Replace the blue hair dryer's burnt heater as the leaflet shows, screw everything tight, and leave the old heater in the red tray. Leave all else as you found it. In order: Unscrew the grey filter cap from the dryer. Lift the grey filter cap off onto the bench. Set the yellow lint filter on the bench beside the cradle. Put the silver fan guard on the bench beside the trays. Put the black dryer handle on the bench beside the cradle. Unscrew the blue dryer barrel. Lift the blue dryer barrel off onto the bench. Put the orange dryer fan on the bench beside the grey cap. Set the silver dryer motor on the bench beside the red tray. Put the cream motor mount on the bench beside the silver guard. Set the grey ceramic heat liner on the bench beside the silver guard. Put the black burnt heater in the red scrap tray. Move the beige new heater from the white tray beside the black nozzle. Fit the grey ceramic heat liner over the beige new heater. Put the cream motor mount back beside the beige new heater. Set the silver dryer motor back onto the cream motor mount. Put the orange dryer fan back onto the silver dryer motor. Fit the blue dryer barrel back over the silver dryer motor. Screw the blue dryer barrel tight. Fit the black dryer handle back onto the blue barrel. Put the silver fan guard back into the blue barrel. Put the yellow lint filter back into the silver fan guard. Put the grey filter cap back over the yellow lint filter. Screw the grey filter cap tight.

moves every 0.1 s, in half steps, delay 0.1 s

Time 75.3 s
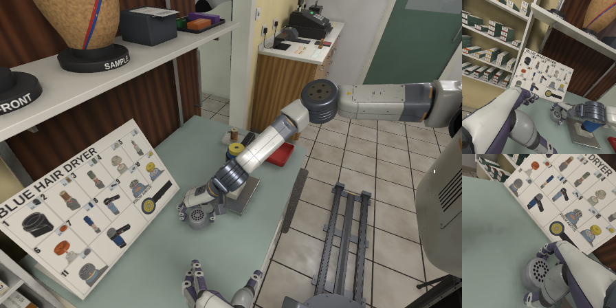C540 R478667365500600500401500510075t515501624i523591625m506592625r490541562l479540555e565580402 L501614298509550586599500490096t515512623i521394624m504394625r487393622l472396602e585636226

R500476500
R500454500t500506500i500495500m500495500r500500503
R500432500
R502416503500498500500m500495500e502440523
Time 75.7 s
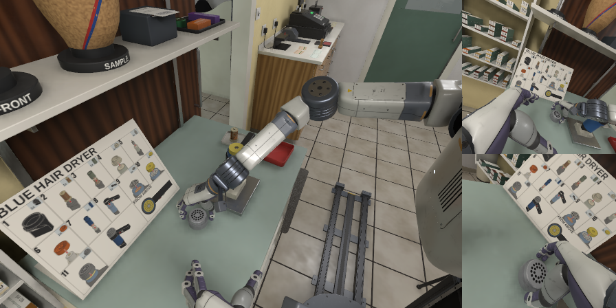C540 R478663365500600500401500510072t515503624i524590625m506590625r490540565l478539559e565577404 L501614298509550586599500490096t515512623i521394624m504394625r487393622l472396602e585636226

R506398508500492500500t500509500i500496500m500496499r500500499
R513390515500488500500t500501500i500499500m500499500r500499500
R518392519500482500500r500499500
R526396526500476500500r500500501e535432553
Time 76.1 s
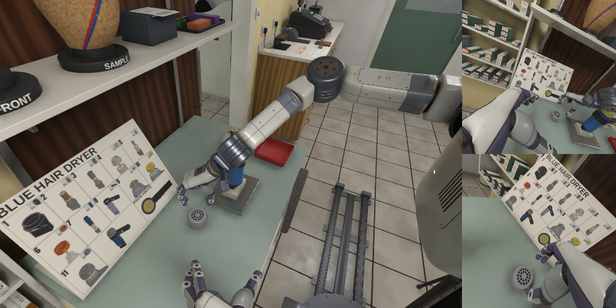C540 R479645366500600500400500506058t515511624i524584625m506584625r490540566l478539559e567565410 L501614298509550586599500490096t515512623i521394624m504394625r487393622l472396602e585636226

R531402534500468500500e543436558
R535408539499464498500e550448560
R538418544499460498500e555462561
R543426548500456500500
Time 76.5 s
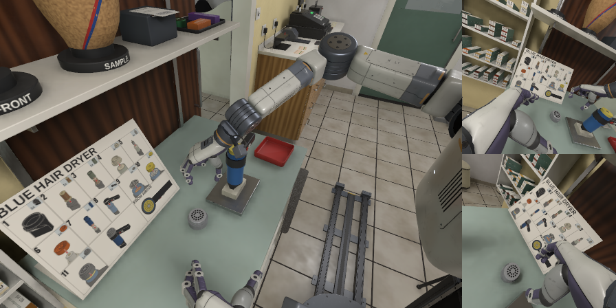C540 R485626372499600500401499487062t515509624i524585625m506585625r490540566l478539559e575553421 L501614298509550586599500490096t515512623i521394624m504394625r487393622l472396602e585636226

R547434553500452500500
R552444556502450499500
R553452558500448500500
R553464558500446500500
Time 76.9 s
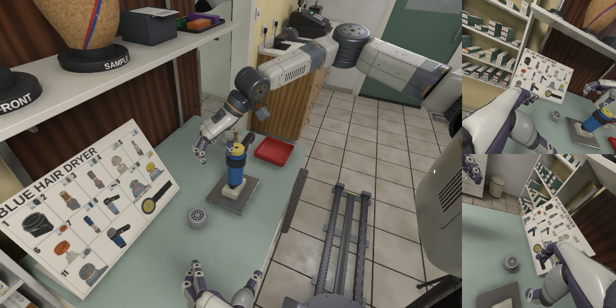C540 R494612382499600500409499458062t515508624i524585625m506585625r490540566l478539559e586550433 L501614298509550586599500490096t515512623i521394624m504394625r487393622l472396602e585636226

R553476561499444498500
R552490559500446497500
R545510549502454499500e529528521
R533526536500466500500e519524513
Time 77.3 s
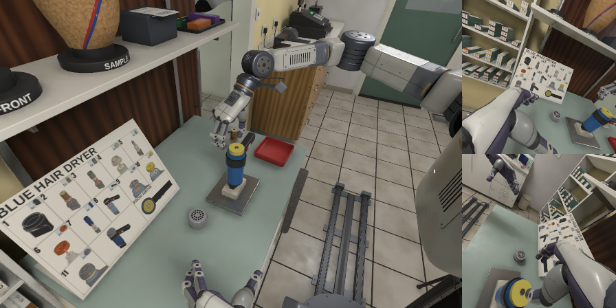C540 R504607393500600500430499429062t515508624i524585625m506585625r490540566l478539559e596556441 L501614298509550586599500490096t515512623i521394624m504394625r487393622l472396602e585636226

R517532520
R505526507
R498514501502498499500
R499506498
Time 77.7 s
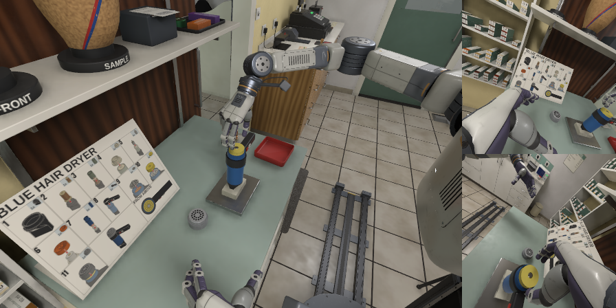C540 R508611398500600499441499419062t515508624i524585625m506585625r490540566l478539559e598560443 L501614298509550586599500490096t515512623i521394624m504394625r487393622l472396602e586636226

hold
hold
hold
hold
hold
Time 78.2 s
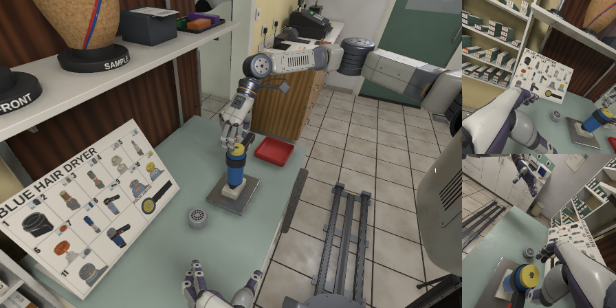C540 R508612398500600500442500419062t515508624i524585625m506585625r490540566l478539559e598561442 L501614298509550586599500490096t515512623i521394624m504394625r487393622l472396602e586636226

Ri500501500
Rt500496501i498505501m499490497
Rt500489501i495512501m498474485
Rt500483500i493517499m499464467
Rt500484498i493514497m501470456
Rm502484466
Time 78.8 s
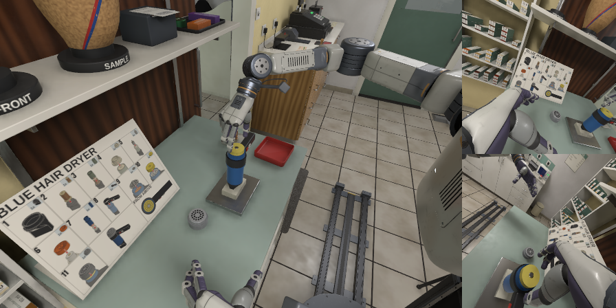C540 R508612398500600500442500419065t515498625i519598626m505559610r490540566l478539559e598561442 L501614298509550586599500490096t515512623i521394624m504394625r487393622l472396602e586636226

hold
Rm500499494
hold
hold
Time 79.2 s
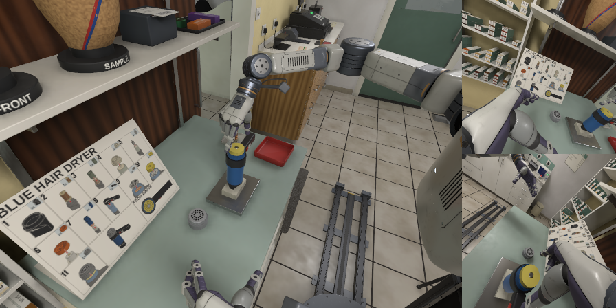C540 R508612398500600500442500419069t515488623i515601625m506544575r490540566l478539559e598561442 L501614298509550586599500490096t515512623i521394624m504394625r487393622l472396602e586636226

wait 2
R500516500t500504501i500499500
R500532500t500516501i500489500
R500538500
R498530501t500512500
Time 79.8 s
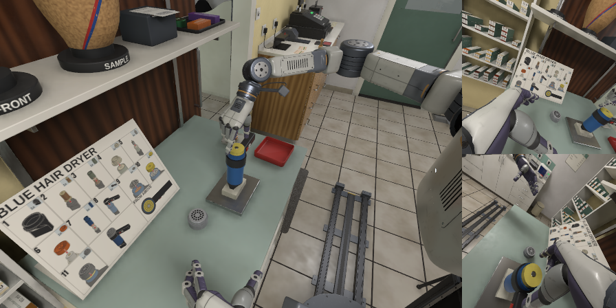C540 R508616398500600500442500419056t515498625i515593627m506544575r490540566l478539559e598562442 L501614298509550586599500490096t515512623i521394624m504394625r487393622l472396602e586636226

R498516501t501500500i500501500
Rt500507500i500495500m500500499r500500499
Rt500504500i500495500
Rt500510500i500492500
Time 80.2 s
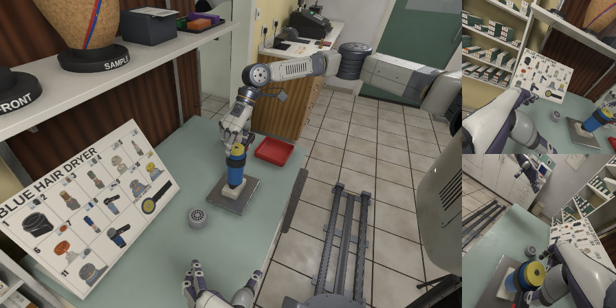C540 R508619398500600500442500419045t515506625i515588626m506544574r490540566l478539559e597564442 L501614298509550586599500490096t515512623i521394624m504394625r487393622l472396602e586636226

Rt500511500i500489500
Rt500511500i500489500
Rt500500499i500499500
Rt500505499i500495499m500500499r500500499l501500499
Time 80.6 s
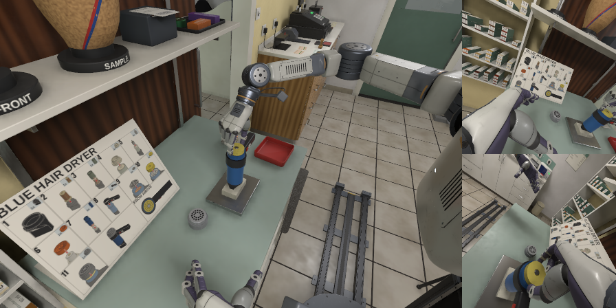C540 R508619398500600500442500419029t515516624i515578626m506544574r490540566l478539559e597564442 L501614298509550586599500490096t515512623i521394624m504394625r487393622l472396602e586636226

Rt501510498i501490498m500500497r500500497l501500497
Rt501514499i502487498
Rt501513498i501487498m500500497r500500497l501500497
Rt501513498m500500497r500500497l501501497
Ri501487498m500500497
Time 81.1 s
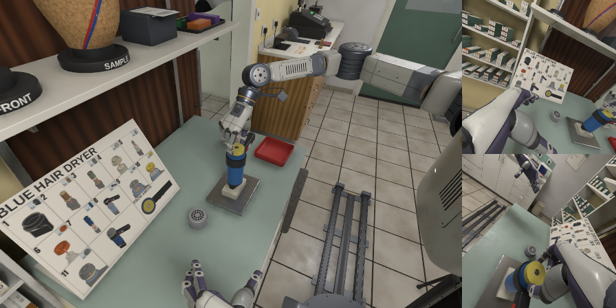C540 R508619398500600500442500419027t515518624i516576625m506544571r490540563l479539556e597564442 L501614298509550586599500490096t515512623i521394624m504394625r487393622l472396602e586636226

Rm500500497r500500497l500500498
Rm500500497r500500497l500500498
R500492500
R500476500m500500497r500501498l500501498
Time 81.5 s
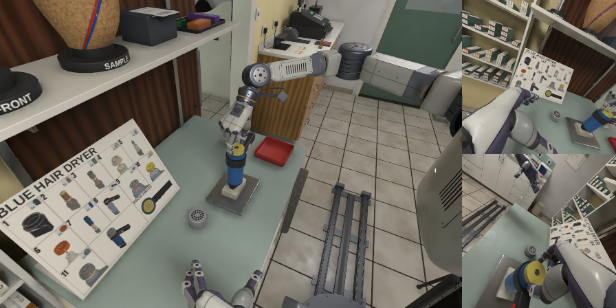C540 R508619398500600500442500419027t515518624i515576625m506544567r491540559l479540553e597564442 L501614298509550586599500490096t515512623i521394624m504394625r487393622l472396602e586636226

R500460500
R502452499e503470500
R510456497m500501498r499501499l500501499
R528468498
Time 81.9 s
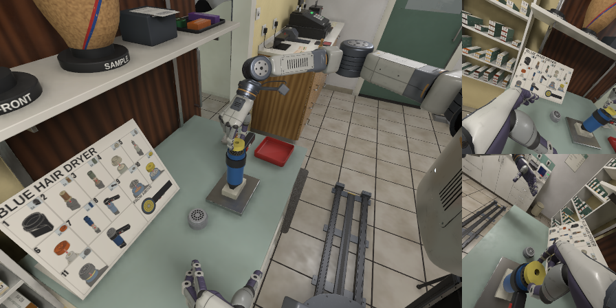C540 R508613398500600500442500419027t515518624i515576625m506544564r491541557l479540552e598561442 L501614298509550586599500490096t515512623i521394624m504394625r487393622l472396602e585636226

R552490497
R577512497r500502499
R588538497499502498500
R587560495
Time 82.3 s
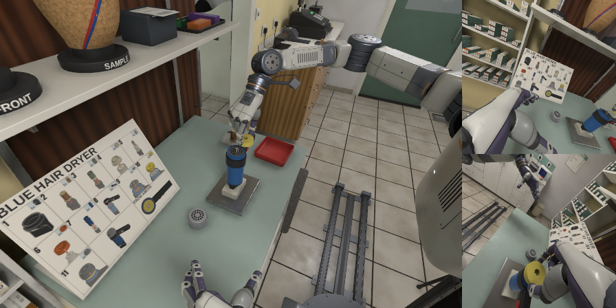C540 R517610398500600500442500419027t515518624i515576625m506545563r490542556l478541551e605559446 L501614298509550586599500490096t515512623i521394624m504394625r487393622l472396602e585636226

R577578495e563524524
R564592497e550526516
R549600497
R539606497
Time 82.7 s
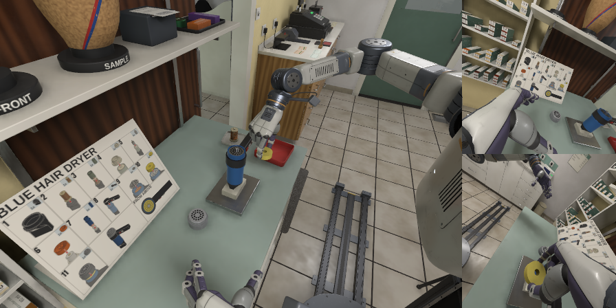C540 R532623397500600500441500419027t515518624i515576625m506545563r490543556l478541551e617563451 L501614298509550586599500490096t515512623i521394624m504394625r487393622l472396602e585636226

R530608498
R523608498e506542498
R517610500e493542493
R510610500
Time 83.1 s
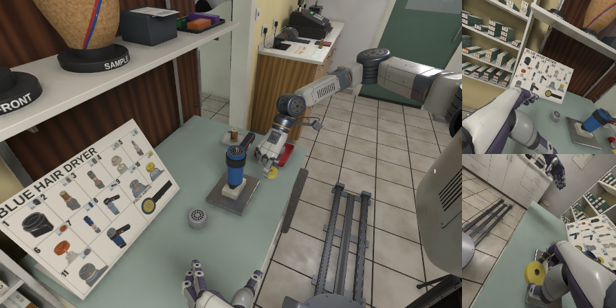C540 R538644396501600500441500419027t515518624i515576625m506545563r490543556l478541551e620572451 L501614298509550586599500490096t515512623i521394624m504394625r487393622l472396602e585636226

R506598501
R503578500501500502500
R502556499
R502538499
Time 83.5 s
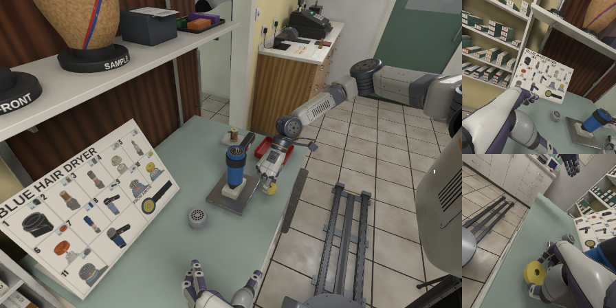C540 R540663396500600500441500419027t515518624i515576625m506545563r490543556l478541551e619580449 L501614298509550586599500490096t515512623i521394624m504394625r487393622l472396602e585636226

R500522500
hold
hold
hold
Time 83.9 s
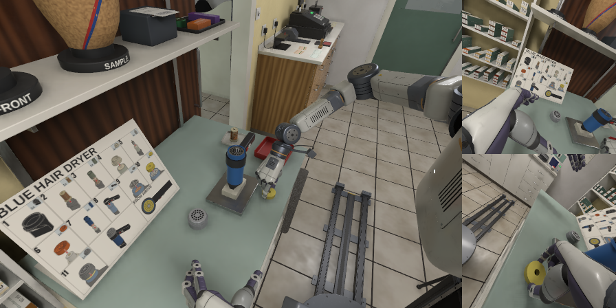C540 R540668396500600500441500419027t515518624i515576625m506545563r490543556l478541551e618583448 L501614298509550586599500490096t515512623i521394624m504394625r487393622l472396602e585636226

Rt500506499i500493499
Rt501500500i500499500
Rt500498500i500502500
Rt500496500i500504500
Rt499493500i500507500m500499503r500499502l500499501
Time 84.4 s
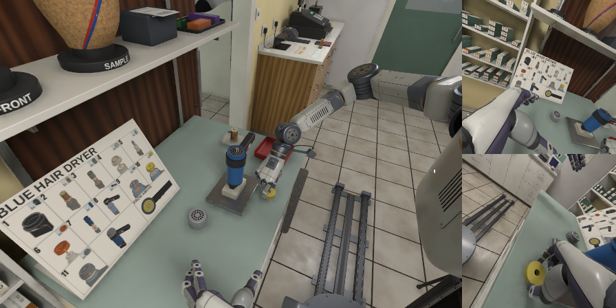C540 R540668396500600500441500419030t516517624i515577625m506545563r490543556l478541551e618583448 L501614298509550586599500490096t515512623i521394624m504394625r487393622l472396602e585636226

Rm500499507r500497503l501497503
Rt500496500m500498507r500498506l500498505
Ri500501500m500500506r500499504
R500490500m500500505r500500503l500500503
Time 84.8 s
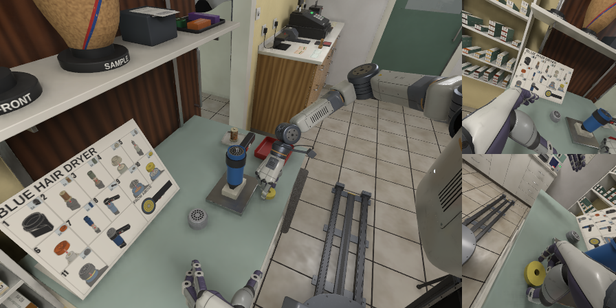C540 R540668396500600500441500419038t515510624i515584625m506543569r490540559l479539554e618583448 L501614298509550586599500490096t515512623i521394624m504394625r487393622l472396602e585636226

R500474500r500500502
R498448501t500513500i500488500m500500503r500500504l501500504e507466510
R497422500500502500500t500512500r500500504
R494402499t500511500i500488500
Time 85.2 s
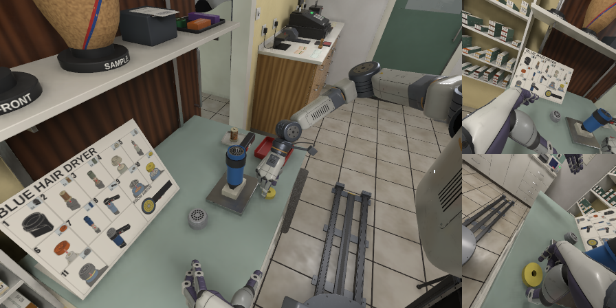C540 R540663396500600500441500419036t515512624i515582625m506543574r490540563l479539557e619581449 L501614298509550586599500490096t515512623i521394624m504394625r487393622l472396602e585636226

R492394499500504500500t500509500i500490500
R487390502500508500500t500507500i500495500
R482392503499512498500t500502500i500495500e505446507
R475394503499516498500t500503500
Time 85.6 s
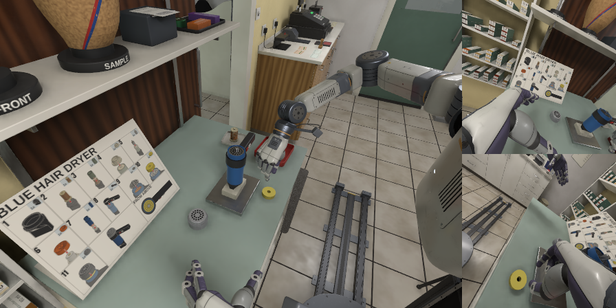C540 R538644396499600500439500421015t515525624i515568625m506543574r490540566l479539560e621572451 L501614298509550586599500490096t515512623i521394624m504394625r487393622l472396602e585636226

R468396500499520498500i500495499l500500499
R461402500500524500500i500499500l500500499
R452408502500528500500t500504499i500495499m500500499r500500499
R443418503500536500500t500501500i500501500m500501500r500499500l500500501
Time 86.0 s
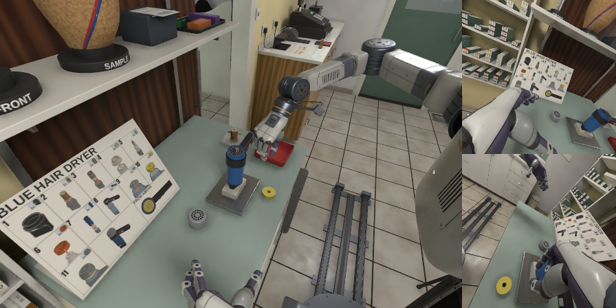C540 R533624397500600500429500429011t515528624i515564625m506543574r490540566l479539559e620562452 L501614298509550586599500490096t515512623i521394624m504394625r487393622l472396602e585637226

R435430505500540500500l500500501e461456486
R427446505500546500500m500500501e456456482
R422462504500548500500t500499500e443458474
R426486503500546500500r500501500e445474475
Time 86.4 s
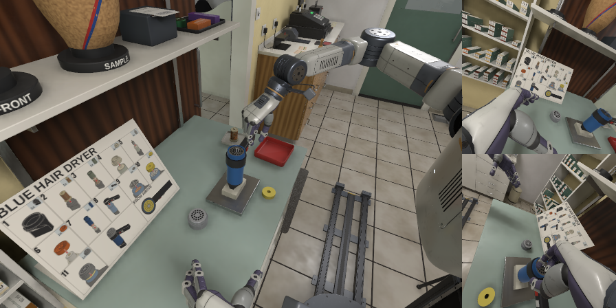C540 R521610398500600500414500450011t515529624i515565625m506544574r490540566l479539560e613554449 L501614298509550586599500490096t515512623i521394624m504394625r487393622l472396602e585636226

R438506502500540500500
R458522503501528502500
R480528502
R494522502501504502500
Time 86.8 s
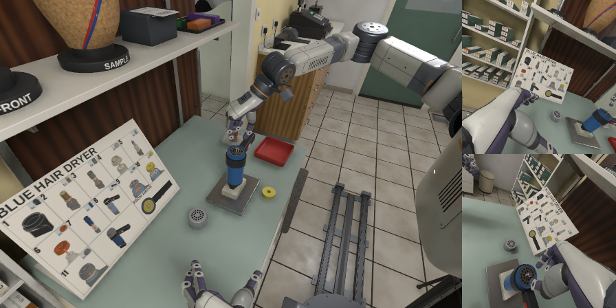C540 R509609398500600500403500474011t515528624i515565625m506543575r490540566l479539560e604551445 L501614298509550586599500490096t515512623i521394624m504394625r487393622l472396602e585636226

hold
hold
R502500499
hold
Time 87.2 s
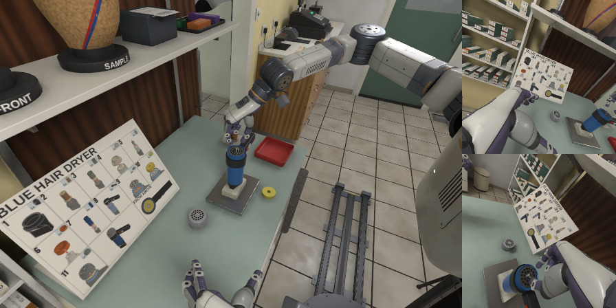C540 R508612398500600500403500476011t515528624i515565625m506543575r490540566l479539560e603552444 L501614298509550586599500490096t515512623i521394624m504394625r487393622l472396602e585636226

hold
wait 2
R498518501
R498536501499500498500
R501544502
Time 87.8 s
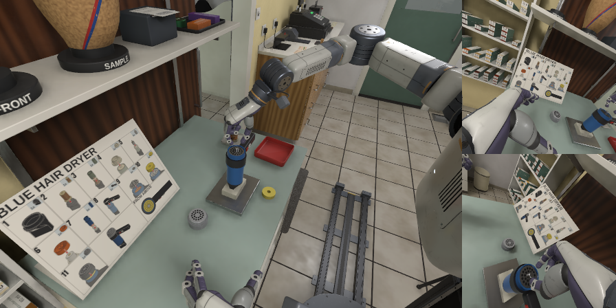C540 R508614398500600500403500476011t515528624i515565625m506543575r490540566l479539560e603552445 L501614298509550586599500490096t515512623i521394624m504394625r487393622l472396602e585636226

R501534502
R500520500
hold
hold
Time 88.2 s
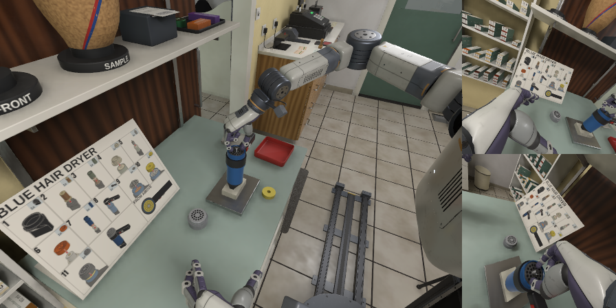C540 R508620398500600500403500476011t515528624i515565625m506543575r490540566l479539560e602556445 L501614298509550586599500490096t515512623i521394624m504394625r487393622l472396602e585636226

Rt500505500i500497500
hold
Ri500497500
Rt500504500i500496500
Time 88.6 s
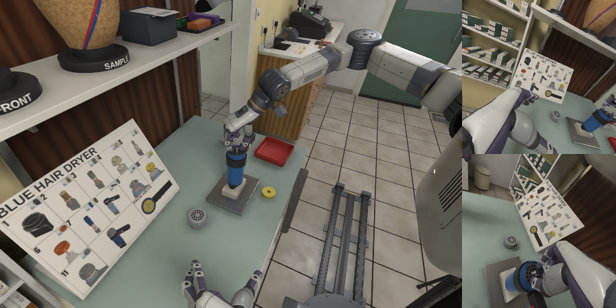C540 R508620398500600500403500476006t515532624i516563625m506543575r490540566l479539560e602556445 L501614298509550586599500490096t515512623i521394624m504394625r487393622l472396602e585636226

Rt500504500
Ri500496500
Rt500499500i500496500
Rt500499500i500498500
Rt501506498i501496498m500500499r500500499l500500499
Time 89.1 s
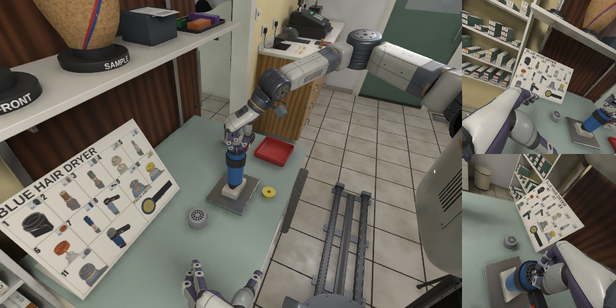C540 R508620398500600500403500476002t515534625i516559626m506543575r490540566l479539560e602556445 L501614298509550586599500490096t515512623i521394624m504394625r487393622l472396602e585636226

Rt501513496i501492497m500500497r500500497l501500497
Rt502517495i502489496
Rt501514495i502488496m500500497r500500497
R500500500t501513496m500500497r500500497l501500497
Rm500500497
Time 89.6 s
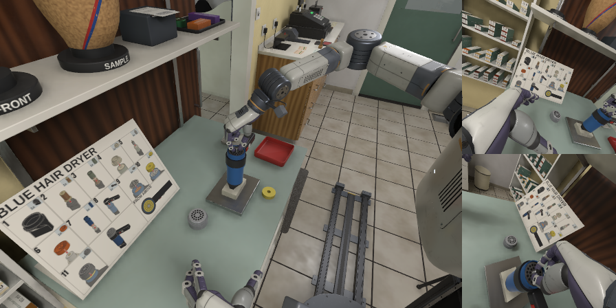C540 R508620398500600500403500476000t515537624i516559625m506543571r490540563l479539557e602556445 L501614298509550586599500490096t515512623i521394624m504394625r487393622l472396602e585636226

Rm500500497r500500497
Rm500500497r500500497l500500498
R500490500
R500474500m500500497r499501497l500500498
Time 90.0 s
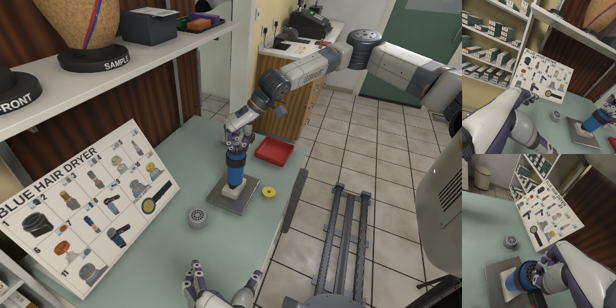C540 R508620398500600500403500476000t515537624i516558625m506544568r491540559l479539554e602556445 L501614298509550586599500490096t515512623i521394624m504394625r487393622l472396602e585636226

R500448503e504474499
R500422507m500500497l500501499e509458499
R503404518
R507400537
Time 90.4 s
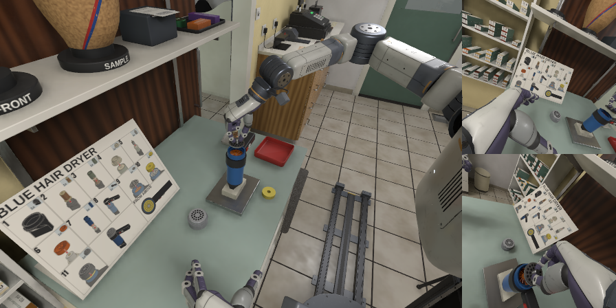C540 R508609399500600500403500476000t515537624i516558625m506544565r490541557l479540552e603551445 L501614298509550586599500490096t515512623i521394624m504394625r487393622l472396602e585636226

R511418561m500501498r500501499l500501499
R514446586
R516488599
R515524604r500502499l500501499e540520518
